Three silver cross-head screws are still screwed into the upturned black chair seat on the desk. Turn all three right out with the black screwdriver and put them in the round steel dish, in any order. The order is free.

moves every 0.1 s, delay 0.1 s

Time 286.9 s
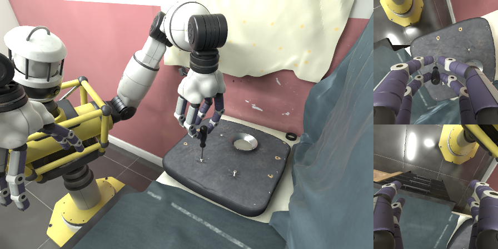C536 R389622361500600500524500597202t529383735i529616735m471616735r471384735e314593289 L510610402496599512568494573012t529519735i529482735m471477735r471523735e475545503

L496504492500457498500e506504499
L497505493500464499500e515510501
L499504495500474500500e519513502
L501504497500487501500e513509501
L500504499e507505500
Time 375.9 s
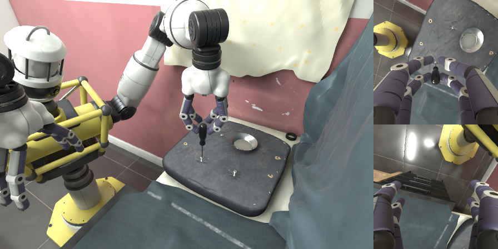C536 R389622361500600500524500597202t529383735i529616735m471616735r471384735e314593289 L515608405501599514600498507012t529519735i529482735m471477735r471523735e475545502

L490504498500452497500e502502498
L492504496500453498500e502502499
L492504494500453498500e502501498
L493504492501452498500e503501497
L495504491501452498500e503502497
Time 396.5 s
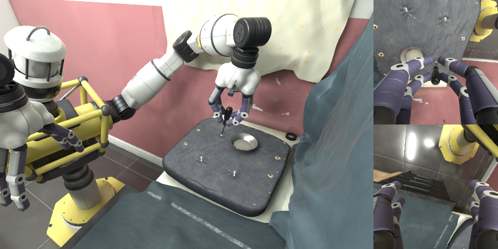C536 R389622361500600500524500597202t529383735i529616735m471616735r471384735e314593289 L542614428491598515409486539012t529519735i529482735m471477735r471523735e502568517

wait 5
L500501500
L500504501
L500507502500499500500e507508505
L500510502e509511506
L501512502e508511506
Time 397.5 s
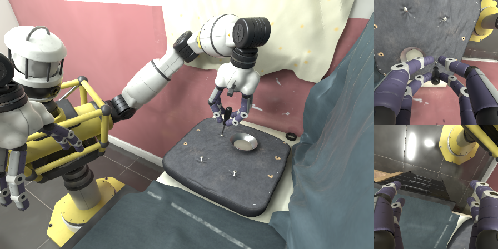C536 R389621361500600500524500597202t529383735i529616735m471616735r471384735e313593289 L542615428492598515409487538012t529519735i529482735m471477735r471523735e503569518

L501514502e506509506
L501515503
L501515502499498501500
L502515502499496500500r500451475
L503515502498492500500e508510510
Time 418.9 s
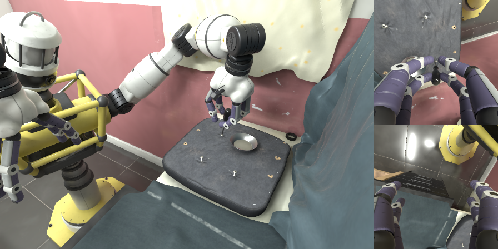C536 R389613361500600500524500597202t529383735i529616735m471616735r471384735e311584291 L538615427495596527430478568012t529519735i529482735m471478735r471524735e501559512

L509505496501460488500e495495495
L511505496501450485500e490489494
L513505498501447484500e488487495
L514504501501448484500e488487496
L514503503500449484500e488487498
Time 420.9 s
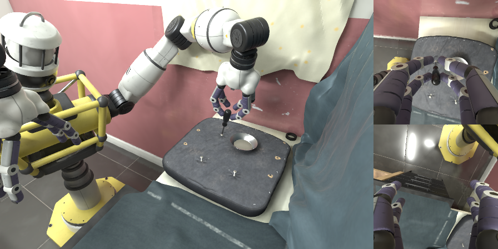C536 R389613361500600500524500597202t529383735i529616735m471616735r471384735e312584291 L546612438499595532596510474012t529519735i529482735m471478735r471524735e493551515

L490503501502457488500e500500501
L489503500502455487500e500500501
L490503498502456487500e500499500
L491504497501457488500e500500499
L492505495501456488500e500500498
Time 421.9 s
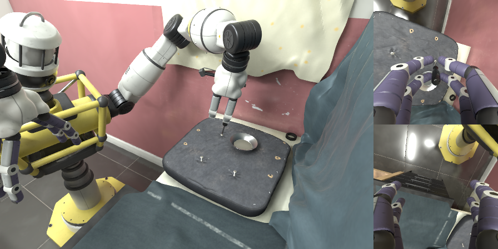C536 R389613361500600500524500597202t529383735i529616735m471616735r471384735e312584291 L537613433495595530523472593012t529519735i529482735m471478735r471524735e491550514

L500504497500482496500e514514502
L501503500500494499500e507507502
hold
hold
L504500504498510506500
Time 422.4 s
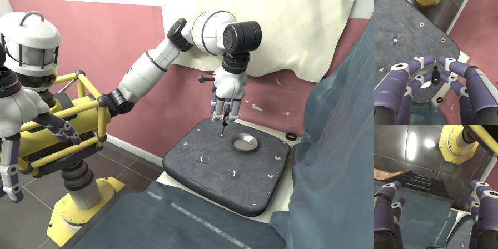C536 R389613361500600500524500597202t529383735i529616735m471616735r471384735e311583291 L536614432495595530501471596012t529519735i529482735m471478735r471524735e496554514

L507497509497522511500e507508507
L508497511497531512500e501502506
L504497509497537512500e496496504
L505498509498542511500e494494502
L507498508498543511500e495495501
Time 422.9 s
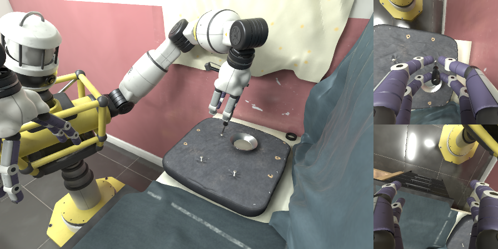C536 R389613361500600500524500597202t529383735i529616735m471616735r471384735e311583291 L539612436491596528554481582012t529519735i529482735m471478735r471524735e497555517

L508499506498541511500e497497500
L509499505498542511500e498498499
L509500504498543511500e499499499
L510500502498544511500e500500499
L511501500498543511500e501501498
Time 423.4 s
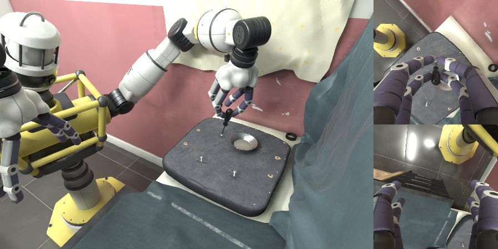C536 R389613361500600500524500597202t529383735i529616735m471616735r471384735e311583291 L544612440494595530600504508012t529519735i529482735m471478735r471524735e496554517

L511501499497542511500e503503498
L511502497497544511500e504504497
L510502495497545511500e505505497
L508502493498544511500e505505496
L507503492498544512500e506507495
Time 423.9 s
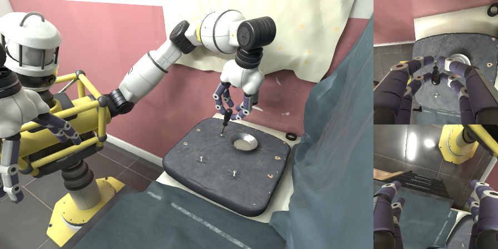C536 R389613361500600500524500597202t529383735i529616735m471616735r471384735e311583291 L550612438497596529569523432012t529519735i529482735m471478735r471524735e499557515

L506503491497545512500e506507495
L504504490497545512500e505506496
L502503489497546512500e506506496
L500503489497547513500e506506496
L498503490497546513500e505506496
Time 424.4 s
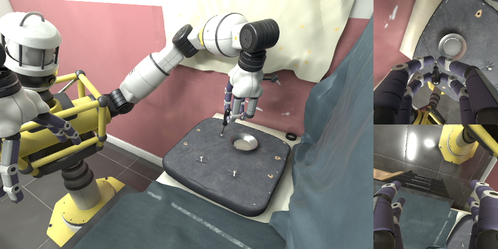C536 R389613361500600500524500597202t529383735i529616735m471616735r471384735e311583291 L552614432498596527494527404012t529519735i529482735m471478735r471524735e501560512

L496503490497547513500e504505497
L494503491497546512500e503503498
L492502492497547513500e502502498
L491502493497546513500e502502499
L490501494498546513500e501501499
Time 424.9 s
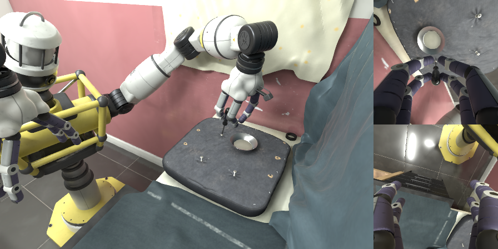C536 R389613361500600500524500597202t529383735i529616735m471616735r471384735e311584291 L549615427497597524416510446012t529519735i529482735m471478735r471524735e503563511

L489500497498547513500e499499500
L488500499497547513500e498498502
L489500502497546513500e497496503
L489499504498547513500e496495504
L490498504498544512500e496495504
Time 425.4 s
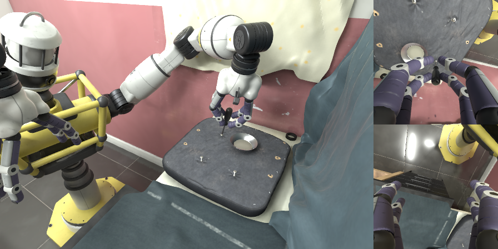C536 R389613361500600500524500597202t529383735i529616735m471616735r471384735e311584291 L543615426494597524406486532012t529519735i529482735m471478735r471524735e503562512

L492499505498536511500e497496504
L496501504499522507500e498498503
L501504501500499500500e501502501
L505506498502477494500e503504499
L509507496503460489500e499499496
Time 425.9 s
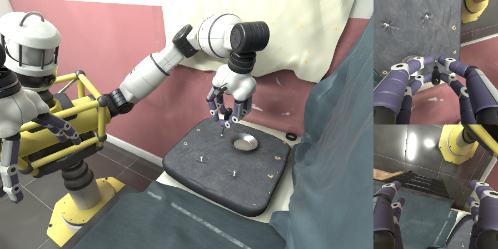C536 R389613361500600500524500597202t529383735i529616735m471616735r471384735e311584291 L540615428493597524426478564012t529519735i529482735m471478735r471524735e502561514

L512507496503450486500e493492495
L513507498502446485500e489488496
L514506500502446485500e488487497
L514505504502448485500e488488499
L513504506502450485500
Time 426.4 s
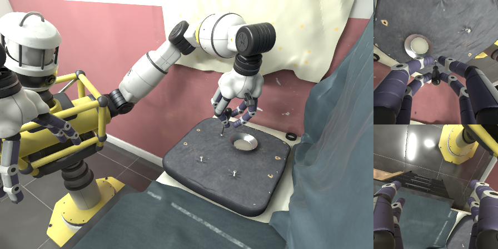C536 R389613361500600500524500597202t529383735i529616735m471616735r471384735e312584291 L546616426495597525403501477012t529519735i529482735m471478735r471524735e498556509

L511503507501452486500e495495505
L510503509502452485500e500499508
L508502511502453486500e502501509
L506502511502453486500e502502510
L505502512503454486500e502502510
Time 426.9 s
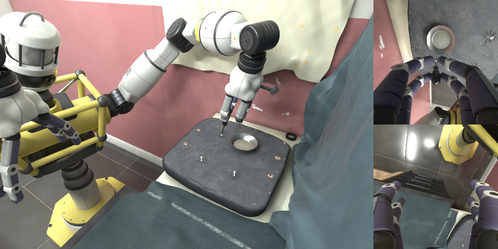C536 R389613361500600500524500597202t529383735i529616735m471616735r471384735e311584291 L551615430497597526460522411012t529519735i529482735m471478735r471524735e495553509

L502502512503454486500e501501509
L500502512503455486500e501501509
L498502512503455487500e501501509
L496502511503454487500e500500509
L494502510503454487500e500500508
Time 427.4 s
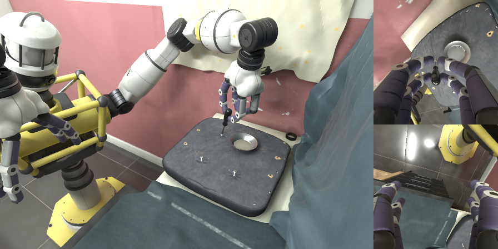C536 R389613361500600500524500597202t529383735i529616735m471616735r471384735e311584291 L551613437497596528554525419012t529519735i529482735m471478735r471524735e495553514

L493502508504454487500e500500507
L492503507504456488500e500500505
L491503505504457488500e499500505
L490503504504456488500e499500504
L490504502503455488500e499500503
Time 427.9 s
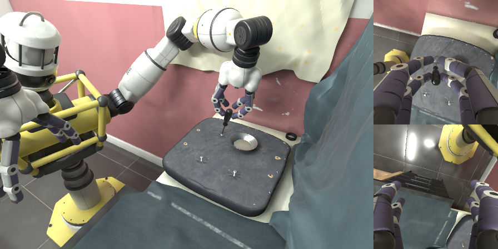C536 R389613361500600500524500597202t529383735i529616735m471616735r471384735e311584291 L546612439496595529598510480012t529519735i529482735m471478735r471524735e494553516

L490504500503455488500e499500502
L490505499504456489500e500500500
L490505497504455489500e500500498
L491506495503455489500e500500497
L493506493503455488500e501500497
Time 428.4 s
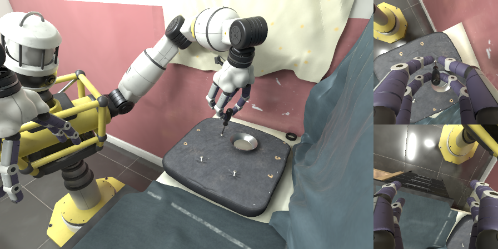C536 R389613361500600500524500597202t529383735i529616735m471616735r471384735e311584291 L541612438493596529580488559012t529519735i529482735m471478735r471524735e493552518

L494506492503456489500e501500495
L495507491503456489500e502501495
L497507492503460490500m500548475e508508497
L499507493502467492500e515516500
L501506496501479496500e515516501
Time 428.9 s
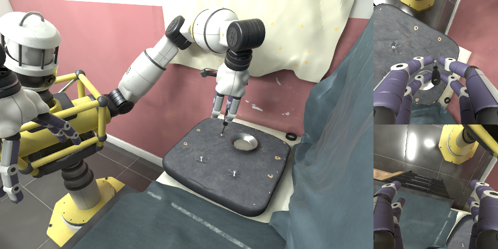C536 R389613361500600500524500597202t529383735i529616735m471616735r471384735e311583291 L538613434493596528511473596012t529519735i529482735m471478735r471524735e493552516

hold
hold
L501505501500499501500
hold
hold
L501502503500507503500
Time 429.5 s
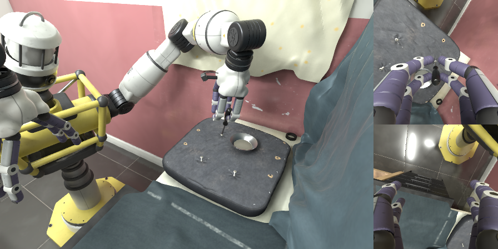C536 R389613361500600500524500597202t529383735i529616735m471616735r471384735e311584291 L538613433492596527499473596012t529519735i529482735m471478735r471524735e497555516

L502499505499518506500e503504502
L503497507498529509500e499499502
L503497508498537511500e496496502
L504497508498540511500e495495501
L506498508498542511500e496495500
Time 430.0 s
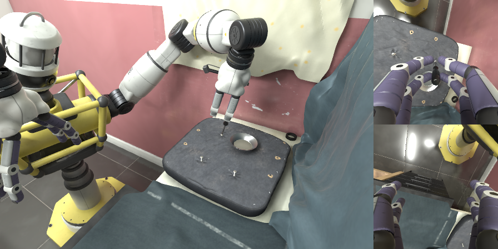C536 R389613361500600500524500597202t529383735i529616735m471616735r471384735e312584291 L539612436491596528549480585012t529519735i529482735m471478735r471524735e496555517

L508499507498541511500e496496500
L509499506498542511500e497497499
L509499504498543511500e499498499
L510500503498542510500e500499499
L510500501498543511500e501501499
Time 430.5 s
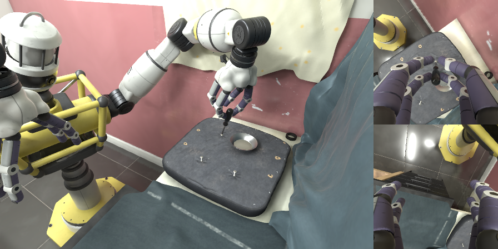C536 R389613361500600500524500597202t529383735i529616735m471616735r471384735e311584291 L543612439493595530595498531012t529519735i529482735m471478735r471524735e496554517

L511501499498543511500e502503498
L511502497497544511500e503503497
L510502496497544511500e504504497
L509502494497545512500e505505497
L508502493497545512500e506506496
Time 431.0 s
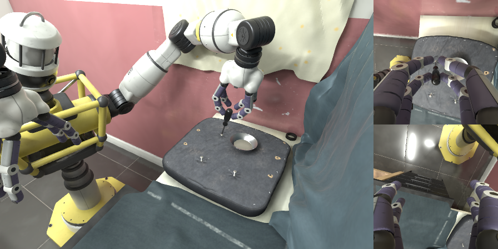C536 R389613361500600500524500597202t529383735i529616735m471616735r471384735e311583291 L549612438496595530580521444012t529519735i529482735m471478735r471524735e498557515

L507503492497546512500m500548474e506507496
L505504490497545511500e506506496
L503503489497547512500e506506495
L500503489498546512500e505506495
L498504489497547513500e505506496
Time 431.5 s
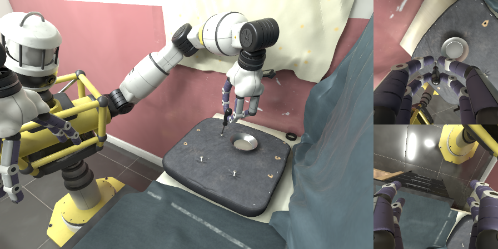C536 R389613361500600500524500597202t529383735i529616735m471616735r471384735e311584291 L552614433498596527502527404012t529519735i529482735m471478735r471524735e502560512

L497503489497546513500e504505497
L495502491497546513500e504504498
L493502491497547513500e503504498
L491502492497546513500e502503499
L490502494497547513500e501501500
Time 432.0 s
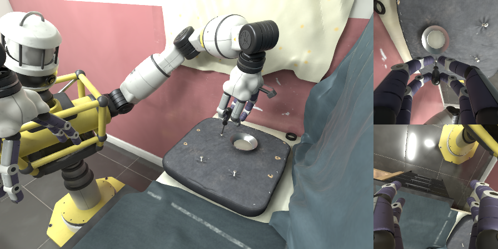C536 R389613361500600500524500597202t529383735i529616735m471616735r471384735e311584291 L550615428497597524427515433012t529519735i529482735m471478735r471524735e503562511

L490500497497546513500e500499501
L489500499498546513500e499498501
L489500500498547513500e498498502
L488499502498547513500e496496503
L489498504497545513500e495494504
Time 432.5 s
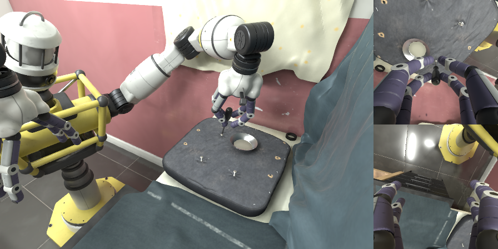C536 R389613361500600500524500597202t529383735i529616735m471616735r471384735e311584291 L543615426494597524404488526012t529519735i529482735m471478735r471524735e503562512

L492498505498538511500e496495504
L495500505499529508500e497496503
L499503502500507502500e501501501
L503505498501483496500
L508507496502464491500
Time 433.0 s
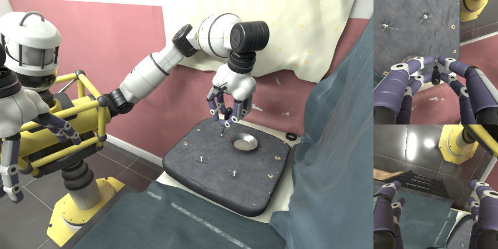C536 R389613361500600500524500597202t529383735i529616735m471616735r471384735e311584291 L540615428493597524427479565012t529519735i529482735m471478735r471524735e502560513

L511507496503452487500
L513506498503447485500e489488494
L514505500502446485500e487486496
L513505503502449485500e488487499
L513504505502450485500e491490501
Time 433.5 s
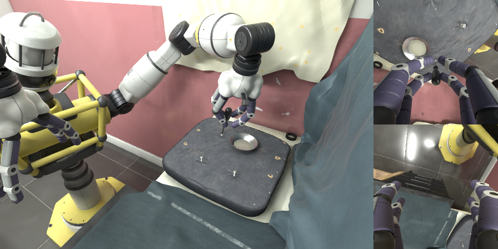C536 R389613361500600500524500597202t529383735i529616735m471616735r471384735e312584291 L546616426495597525402500481012t529519735i529482735m471478735r471524735e496554508

L511503506502453486500e496496504
L511503509502451485500e500500507
L509502511502452485500e502502509
L506502511502454486500e502502510
L504502512502455487500e502502510
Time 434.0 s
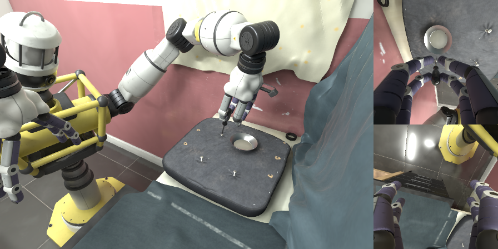C536 R389613361500600500524500597202t529383735i529616735m471616735r471384735e311584291 L551615430497597526449521416012t529519735i529482735m471478735r471524735e495553509

L503501512503454486500e501501509
L501501512503455486500e501501509
L498501512503455487500e500500509
L496501511503455487500e500500509
L495502510503455487500e500500508
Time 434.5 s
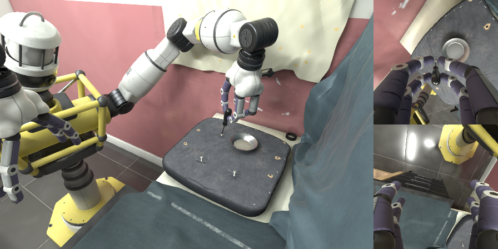C536 R389613361500600500524500597202t529383735i529616735m471616735r471384735e311584291 L551613436497596528543526414012t529519735i529482735m471478735r471524735e495553513

L493502509503456488500e500500507
L492502508504455488500e500501506
L491502506504456488500e500500504
L490503503504457488500e499499503
L489503502503457488500e499499503
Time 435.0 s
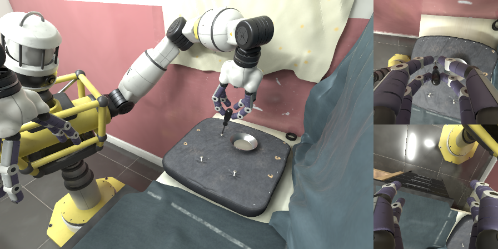C536 R389613361500600500524500597202t529383735i529616735m471616735r471384735e311584291 L547612439496596529594513469012t529519735i529482735m471478735r471524735e494553516

L490504501503456488500e499500502
L490504499503456489500e500500500
L490505497503455489500e500499498
L491505495504455489500e500500497
L492505494503456489500m500548475e501500496
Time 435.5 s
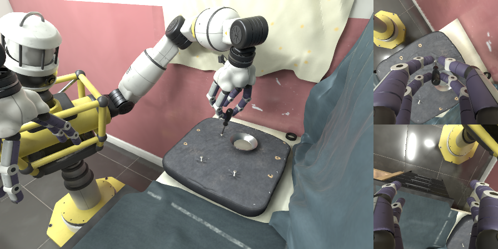C536 R389613361500600500524500597202t529383735i529616735m471616735r471384735e312584291 L541612439494596529582489556012t529519735i529482735m471478735r471524735e493551517

L494506492503456489500e501501496
L495506492503456489500e501501495
L497507491503458490500e504504496
L499506493502465491500e512512499
L500506495501474494500e516516502
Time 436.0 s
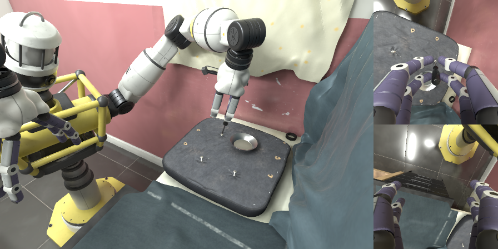C536 R389613361500600500524500597202t529383735i529616735m471616735r471384735e312584291 L538613434492596528521474594012t529519735i529482735m471478735r471524735e493551515

L501505498500486498500e512512502
hold
hold
hold
L501501503500511504500
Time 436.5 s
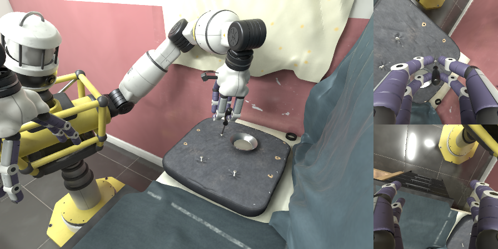C536 R389613361500600500524500597202t529383735i529616735m471616735r471384735e311584291 L538613433492596526497473596012t529519735i529482735m471478735r471524735e497555516

L501498505499523507500e502503501
L503497507498532509500e497497501
L503497509498539511500e495494502
L505498509498541511500e495494501
L506498507498541511500e496496500
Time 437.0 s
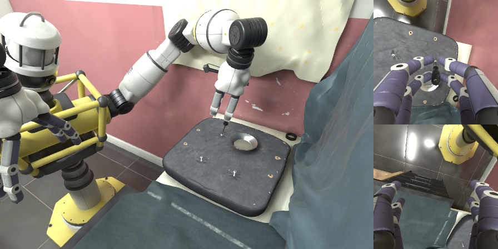C536 R389613361500600500524500597202t529383735i529616735m471616735r471384735e312583291 L539612436491596528551480584012t529519735i529482735m471478735r471524735e496554517

L508498507498542511500e497497500
L509499506498543511500e498497499
L509499504498543511500e499498499
L510500502498543511500e500500498
L511501501498544511500e501501498
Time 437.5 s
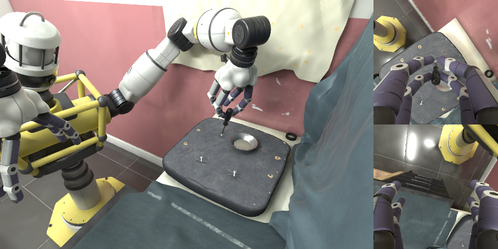C536 R389613361500600500524500597202t529383735i529616735m471616735r471384735e311583291 L543611439493595530596498529012t529519735i529482735m471478735r471524735e496554517

L511501499498543511500e502503498
L510501497497544511500m500548474e503503497
L510502495497544511500e504504497
L509502494497545512500e505505496
L507503493498544512500e506506496
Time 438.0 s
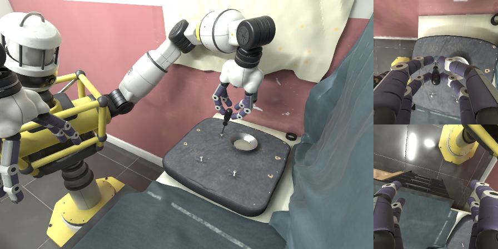C536 R389613361500600500524500597202t529383735i529616735m471616735r471384735e312584291 L549612438496595530583520447012t529519735i529482735m471478735r471524735e497556515

L506503491497545511500e507507496
L505504490497545512500e506507496
L503503489497547512500e505506495
L500503489497547512500e505505496
L497503489497547513500e505506496
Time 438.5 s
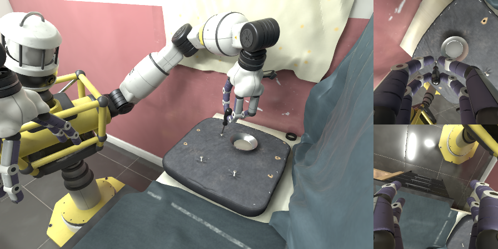C536 R390613361500600500524500597202t529383735i529616735m471616735r471384735e311584291 L552614433498596527507527404012t529519735i529482735m471478735r471524735e501560512

L496503490497546513500e504505497
L495503490497546513500e504505498
L493502491497547513500e503503498
L491501493497546513500e501501499
L490501495497546513500e501501500
